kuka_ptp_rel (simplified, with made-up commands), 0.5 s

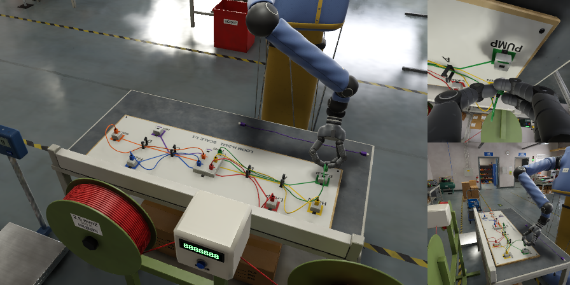R joints 83 0 -125 90 -63 -47 100, 797 103 101, 64 -10 -76, 12 99 -4, 0, tips 0 -14 161, 15 0 157, -15 16 162. Torso joints 930. Base. Camera 1975 -197 1184, -76 -10 -64, -13 99 0

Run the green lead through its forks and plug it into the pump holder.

PTP_REL {A1 -1.49, A2 -0.98, A3 -0.71, A4 -1.79, A5 -0.29, A6 -0.21, A7 -1.10}
